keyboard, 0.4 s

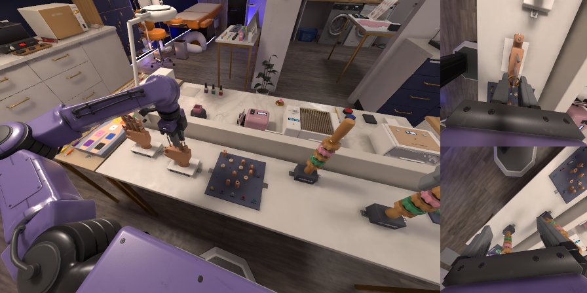R 373 224 75, 0 100 0, -65 0 76, 94. L -159 432 394, 0 100 0, 29 0 96, 23. Base. Camera 618, 0 76 65, 100 0 0

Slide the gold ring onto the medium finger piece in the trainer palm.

L> a1 f7 x8
